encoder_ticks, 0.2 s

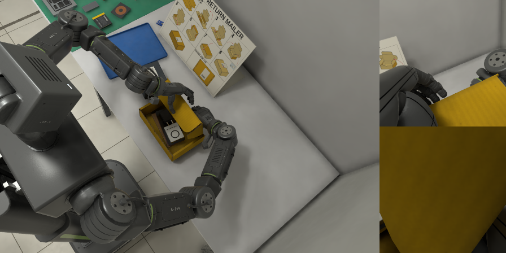R joints 43 21 -58 57 111 -58 -82, 521 -27 797, -7 38 -92, 9 92 38, 36, tips 12 14 104, 18 63 106, 3 63 105, -11 64 102, -23 66 92. L joints 57 41 -81 125 20 -57 95, 463 -6 963, 8 -52 -85, -98 11 -15, 60, tips 11 1 104, 18 -72 106, 3 -72 105, -11 -73 102, -23 -75 92. Torso joints 761. Base. Camera 121 -323 1934, 30 23 -93, 79 -60 11
2535,2292,1391,2702,3307,1389,1116,36,12,14,104,18,63,106,3,63,105,-11,64,102,-23,66,92,2699,2514,1131,3469,2276,1395,3126,60,11,1,104,18,-72,106,3,-72,105,-11,-73,102,-23,-75,92,761,0,0,2048

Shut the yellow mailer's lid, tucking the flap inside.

2535,2293,1391,2704,3307,1389,1117,37,12,14,104,18,63,106,4,63,105,-11,64,102,-23,66,92,2684,2515,1119,3481,2266,1385,3138,56,11,-4,104,18,-72,106,3,-72,105,-11,-73,102,-23,-75,92,761,0,0,2048
